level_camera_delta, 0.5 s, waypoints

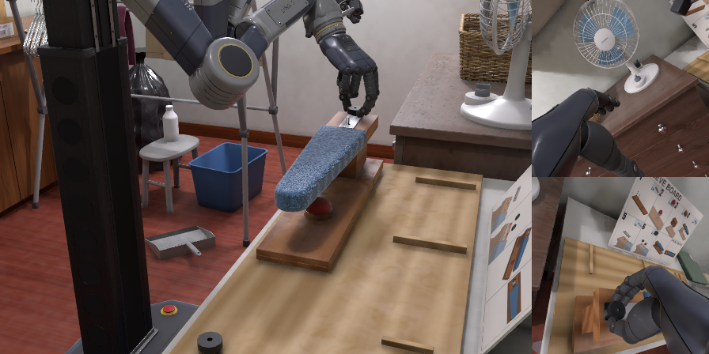R 169 332 1129, 1 100 -1, 64 -1 -77, 22, tips 15 28 124, 24 64 126, 6 66 126, -10 43 56, -22 42 51. L 153 235 1476, 32 94 -12, -88 34 34, 96, tips 15 12 123, 21 -106 124, 4 -106 125, -13 -107 122, -28 -104 102. Base. Camera 477, 0 39 92, 100 1 0

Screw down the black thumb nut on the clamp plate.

R499500500501438501509t499494500i500505500m500505500r500500500l501500500 L500500501500500500500 B500500500
